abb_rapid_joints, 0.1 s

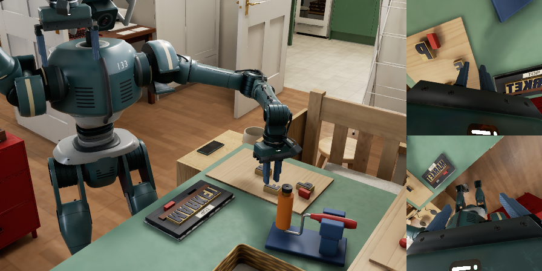R joints 158 29 -112 91 -32 105 -121, 318 -126 1328, 0 0 -100, 0 -100 0, 110. L joints 65 63 -64 91 79 -93 19, 477 388 930, 1 0 -100, -10 -100 0, 24. Torso joints 408. Base. Camera 1369 -326 1627, -79 42 -44, 47 88 1
T_ROB_R: MoveAbsJ [158.3,29.1,-111.5,91.3,-32.0,105.4,-121.3], vmax, fine, tool0;
T_ROB_R: g_MoveTo 110.0;
T_ROB_L: MoveAbsJ [64.7,63.1,-63.8,91.1,78.7,-92.8,19.4], vmax, fine, tool0;
T_ROB_L: g_MoveTo 23.8;
Set_torso [407.5];
Set_base [0.0,0.0,0.0];

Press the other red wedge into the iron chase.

T_ROB_L: MoveAbsJ [65.3,62.6,-62.7,79.9,77.6,-92.6,19.7], vmax, fine, tool0;
Set_base [-0.2,-0.2,0.0];
